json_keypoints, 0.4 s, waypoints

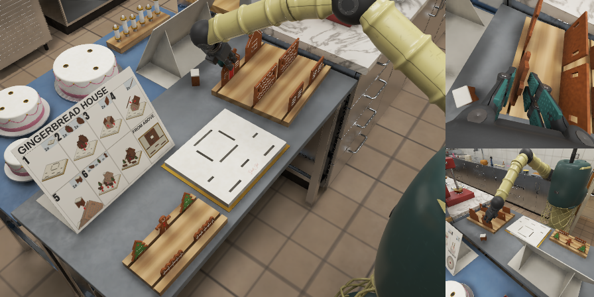R 972 -160 121, 14 -56 -82, -97 -24 0, 26. Camera 65 692 1082, 48 -44 -76, -68 -73 -1
{"arm": {"points": [955.4, -93.6, 218.9, 994.3, -155.0, 120.7, 949.7, -166.0, 120.7]}}

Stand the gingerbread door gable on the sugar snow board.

{"arm": {"points": [958.5, -105.3, 200.6, 997.8, -166.6, 102.5, 953.2, -177.7, 102.4]}}
